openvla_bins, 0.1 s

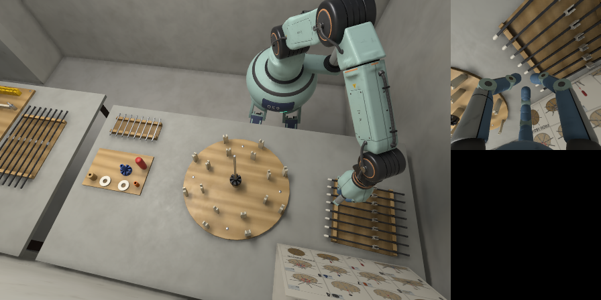R 381 152 816, 5 48 88, 14 87 -48, 19, tips 0 -18 147, 15 9 147, -15 9 147. Base. Camera 929, -5 -47 -88

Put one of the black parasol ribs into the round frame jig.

128 128 128 128 128 128 34 128 128 128 128 128 128 128 128 128 128 138 128
